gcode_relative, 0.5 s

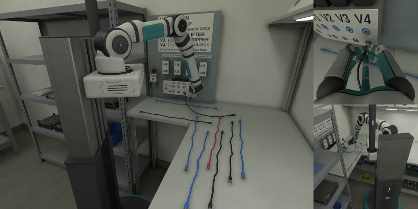R 487 575 100, -1 88 -48, 41 -44 -80, 11, tips 0 -13 146, 12 -4 147, 8 11 147, -9 11 147, -14 -4 147. Base. Camera 224 -713 530, 1 93 -37, 100 -2 -2

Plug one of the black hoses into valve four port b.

G91 G1 X0.1 Y-1.4 Z0.1 A12.1 B-5.2 C-8.8 S8.1
M100 (little) 2.3 0.0 -0.2
